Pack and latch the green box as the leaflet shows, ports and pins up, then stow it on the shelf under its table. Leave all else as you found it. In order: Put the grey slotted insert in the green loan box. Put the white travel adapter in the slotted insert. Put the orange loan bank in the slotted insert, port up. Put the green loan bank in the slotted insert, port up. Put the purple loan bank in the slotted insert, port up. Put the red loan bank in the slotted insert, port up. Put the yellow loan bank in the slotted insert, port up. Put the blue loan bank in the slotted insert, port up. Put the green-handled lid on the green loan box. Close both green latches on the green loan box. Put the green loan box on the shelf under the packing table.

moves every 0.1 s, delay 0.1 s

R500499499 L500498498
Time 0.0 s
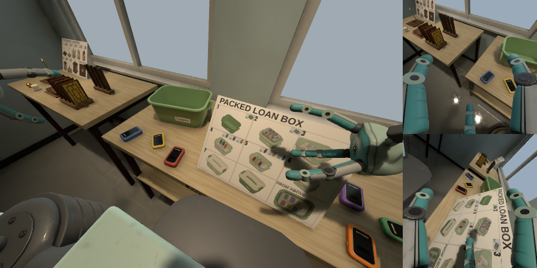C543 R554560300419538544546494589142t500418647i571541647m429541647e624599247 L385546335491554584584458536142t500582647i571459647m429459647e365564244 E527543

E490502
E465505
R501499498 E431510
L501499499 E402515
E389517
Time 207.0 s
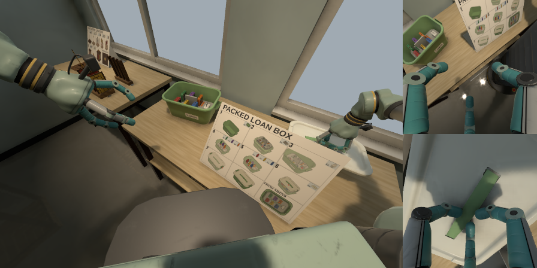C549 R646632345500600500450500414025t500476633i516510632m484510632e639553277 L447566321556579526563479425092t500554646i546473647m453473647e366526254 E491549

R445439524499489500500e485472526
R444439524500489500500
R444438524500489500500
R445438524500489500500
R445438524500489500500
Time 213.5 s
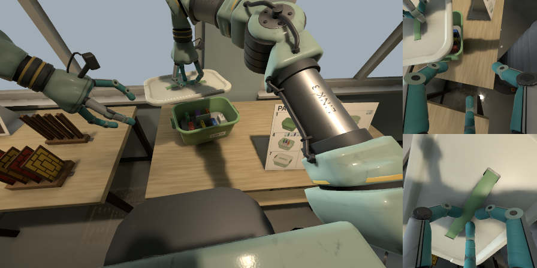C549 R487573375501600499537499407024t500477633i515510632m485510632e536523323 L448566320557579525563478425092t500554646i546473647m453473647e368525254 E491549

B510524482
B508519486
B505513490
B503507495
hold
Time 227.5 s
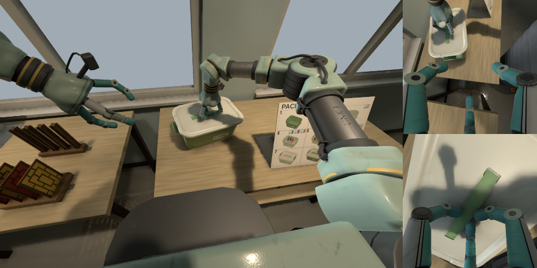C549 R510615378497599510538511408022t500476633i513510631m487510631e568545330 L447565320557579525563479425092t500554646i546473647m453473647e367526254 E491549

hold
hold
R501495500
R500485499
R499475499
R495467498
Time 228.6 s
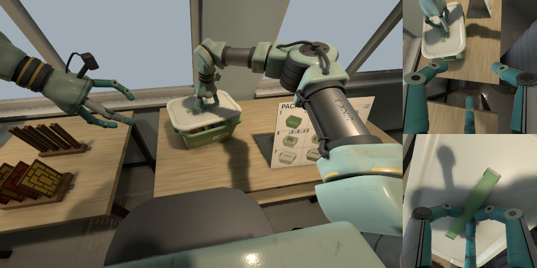C549 R503603377497599510538510408022t500477633i513510631m487510631e562538330 L447565320557579525563479425092t500554646i546473647m453473647e367526253 E491549

R454484492
R466488493
hold
hold
hold
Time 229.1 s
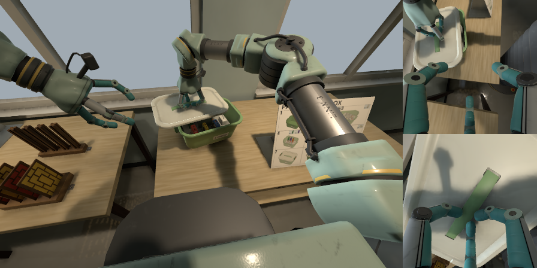C549 R488599374497599510538510408022t500477633i513510631m487510631e549535329 L447566320557579525563478425092t500554646i546473647m453473647e367525253 E491549

hold
hold
R519501501
R538504503501500500500
R554507506
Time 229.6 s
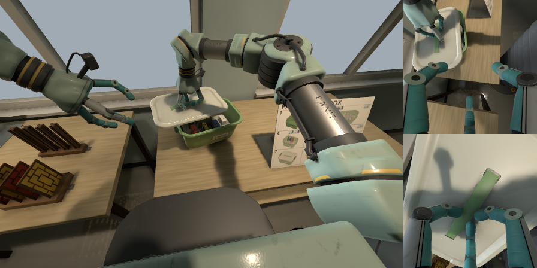C549 R488598374497599510538510408022t500477633i513510631m487510631e549535329 L447566320557579525563479425092t500554646i546473647m453473647e367525253 E491549

R558509506501501501500
R550516505e541515500
R537523503
R522528501
R511529500
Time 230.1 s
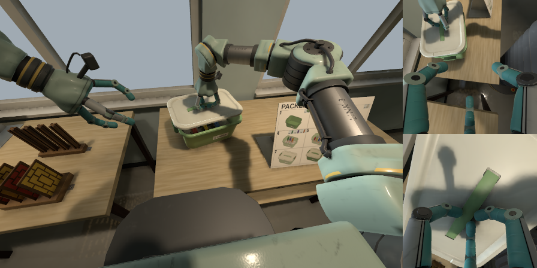C549 R506604377496599511537511408022t500477633i513510631m487510631e566538329 L447566320557579525563479425092t500554646i546473647m453473647e367525253 E491549

R505525499
R502518499
R502513498
R501510498
R501510499
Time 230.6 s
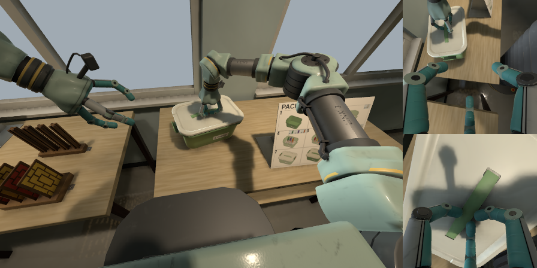C549 R509613377496599511537511408022t500477633i513510631m487510631e569544330 L447566320557579525563478425092t500554646i546473647m453473647e367526253 E491549

R501509499
R501506499
hold
hold
hold
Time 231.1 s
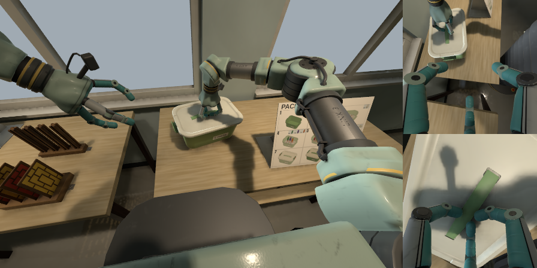C549 R509616378496599511537512408022t500476633i513510631m487510630e568546331 L447566320557579525563479425092t500554646i546473647m453473647e367526254 E491549

R502502501
R502500502
R500499501
R498499499500500500500
R499499496
R501499493
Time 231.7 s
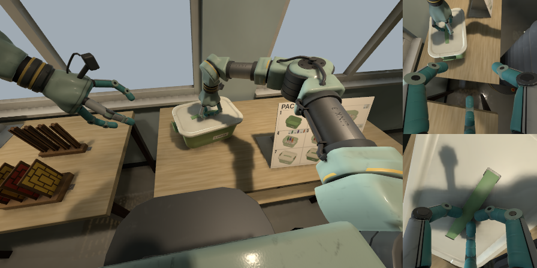C549 R509616378496599511537512408022t500477633i513510631m487510630e568546331 L447566321557579525563479425092t500554646i546473647m453473647e367526254 E491549

R503499494
R506499497
R504499499
R502500500
R500502500
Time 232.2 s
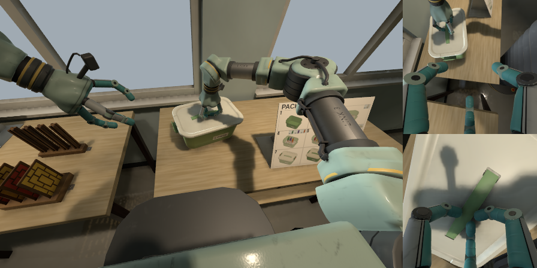C549 R510615377496599511537512408021t500476633i513510631m487510631e569546330 L447566320557579525563478425092t500554646i546473647m453473647e367526253 E491549

R500504500
hold
hold
hold
R502502502
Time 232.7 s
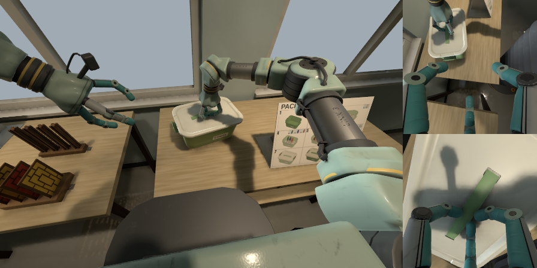C549 R509616378496599512537512408022t500476632i513510630m487510630e569546331 L447566321557579525563479425092t500554646i546473647m453473647e367526254 E491549

R503500505
R499499503
R496499500
R496499494
R500499490
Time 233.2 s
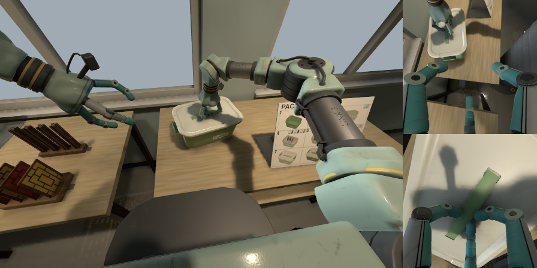C549 R509616378496599511537512408021t500477633i513510631m487510630e568546331 L447566321557579525563478425092t500554646i546473647m453473647e367526254 E491549

R505499492
R508499495
R506499499
R502500501
R500502501
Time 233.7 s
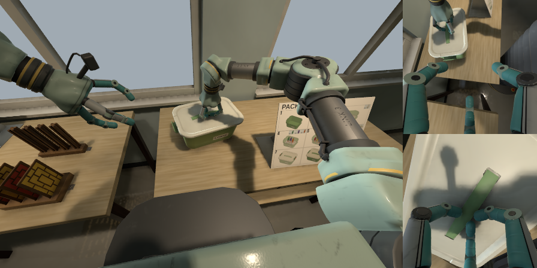C549 R510615377496599511537512408021t500476633i513510631m487509631e570546330 L447566320557579525563478425092t500554646i546473647m453473647e367526253 E491549

R499504501
hold
R500504500
hold
hold
R501494499
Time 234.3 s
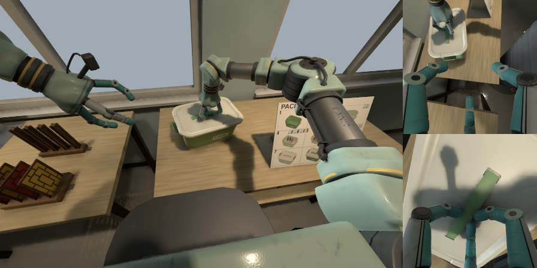C549 R509616378496599512537512408021t500476632i513510630m487510630e569546331 L447566321557579525563479425092t500554646i546473647m453473647e367526254 E491549

R500484499
R499474499
R495466498
R486466496
R476468494
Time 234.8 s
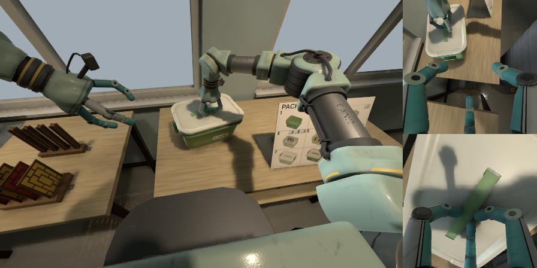C549 R508609377496599511537512408021t500477633i513510631m487510631e568543329 L447566320557579525563478425092t500554646i546473647m453473647e367526253 E491549

R465473494
R458478493
R453482493500499500500
R454484492
R466488494
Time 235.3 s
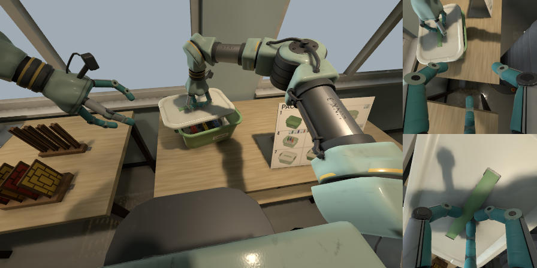C549 R494600375496599511537511408021t500476633i513510631m487510631e557537330 L447566320557579525563478425092t500554646i546473647m453473647e367526253 E491549

R481492495
hold
hold
hold
hold
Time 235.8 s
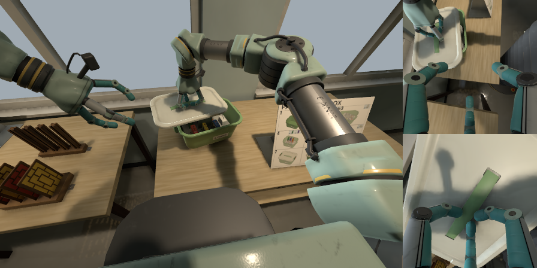C549 R487598374496599511538512408021t500476633i513510631m487510631e549536329 L447566320557579525563479425092t500554646i546473647m453473647e367525254 E491549

R518502501
R535506503500501500500
R551509505499501500500
R555511506
R550515505499501500500
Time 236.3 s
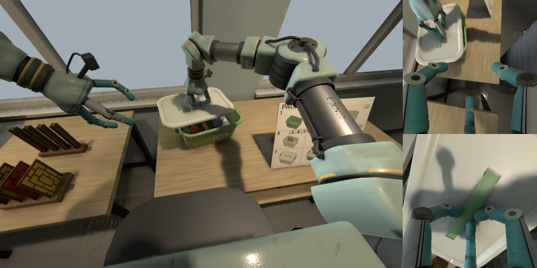C549 R497600376496599511537511408021t500476633i513510631m487510631e556536330 L447566320557578525563478425092t500554646i546473647m453473647e367526253 E491549

R540520504499501500500
R526525501
R514527500
R506525499
R503521499
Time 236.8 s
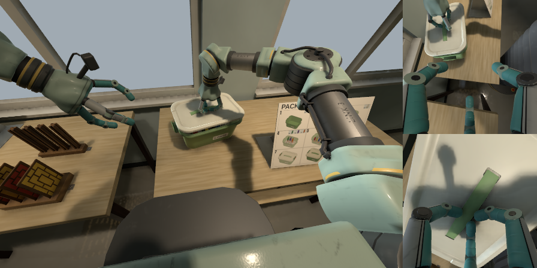C549 R509609377496599510536510407021t500476633i513510631m487510631e568541330 L447566320557579525563479425092t500554646i546473647m453473647e367526253 E491549

R502516499
R502512499
R501509499
R501508499
R501506498t500506498i499496499m501497499
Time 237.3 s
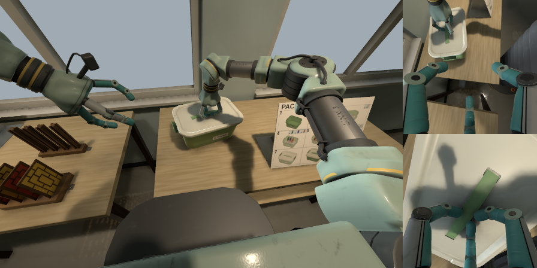C549 R509615377497599510536510407021t500477633i513510631m487510631e568545330 L447566320557579525563479425092t500554646i546473647m453473647e367526253 E491549

R501504498
hold
hold
R499504495t500508496i496495497m504495497
R496504491t500510495i493493495m507493495
R491504482
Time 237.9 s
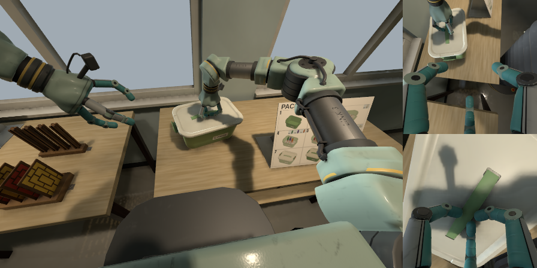C549 R509616378496599511536511407021t500477633i512510631m487510631e568546331 L447566321557579525563479425092t500554646i546473647m453473647e367526254 E491549

R486504473i493493495m507493495
R481504465t500511495
R479504462
R479503462
R479503462
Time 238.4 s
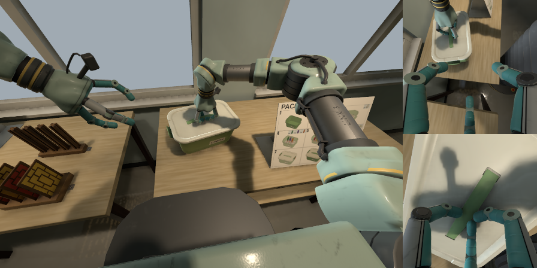C549 R503616368496599511536512407019t500477632i510510630m490510630e568545330 L447566320557579525563479425092t500554646i546473647m453473647e367526254 E491549

R479504463
R479504463
R479504462
R479504462
R479504462
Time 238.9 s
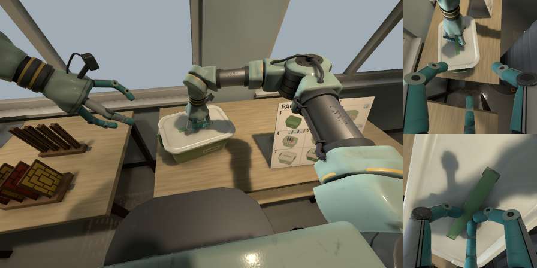C549 R495616356496599511536512407018t500477632i510510630m490510630e565544331 L447566320557579525563479425092t500554646i546473647m453473647e367526254 E491549

R480503463
R480504463
R481504464
R484504469
R488504475
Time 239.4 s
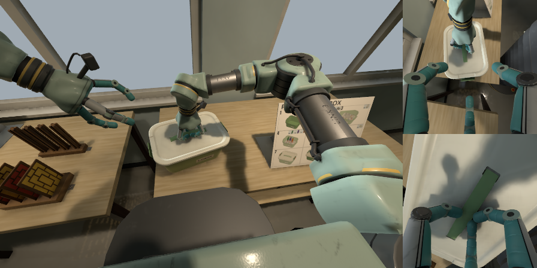C549 R488616343496599511536512407018t500477632i509510630m490510630e560544331 L447566320557579525563479425092t500554646i546473647m453473647e367526254 E491549

hold
hold
hold
hold
hold
hold
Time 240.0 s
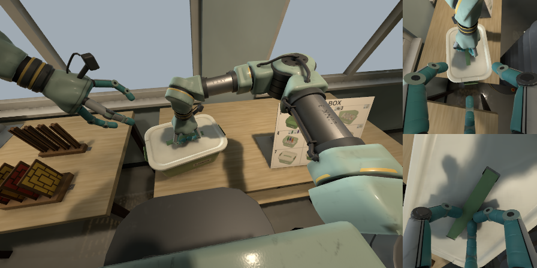C549 R485616339496599511536512407018t500477632i509510630m490510630e557544331 L447566320557579525563479425092t500554646i546473647m453473647e367526254 E491549

R500502496t500510496i496495496m504495496
R501501496t500502499i505499500m496499500
R501499496t500494501i514505502m486505502
R501497496t500491501i517507503m483507503
R501493497t500490501i515506502m484506502
R501488498i508503501m492502501
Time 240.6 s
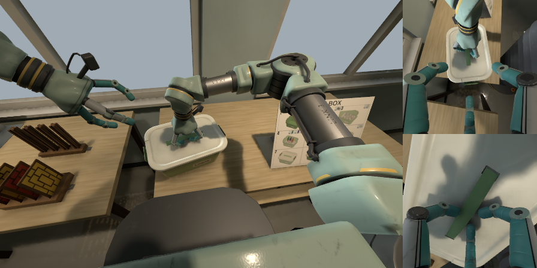C549 R485616338496599510536511407035t500472632i520513632m480514632e557544331 L447566320557579525563478425092t500554646i546473647m453473647e367526254 E491549

R501476499t500498500
R504464500501500501500t500501500
R516456502504500507500
R532454503509499514500
R550460506514498522500
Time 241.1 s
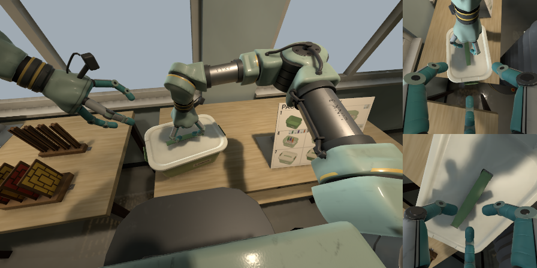C549 R487605339493599512536513408048t500468633i528516633m472516633e559538330 L447566320557578525563478425092t500554646i546473647m453473647e367526254 E491549

R563466508517498528500
R571472509519497532500
R570476509519498532500
R552483505515498524500
R530489502
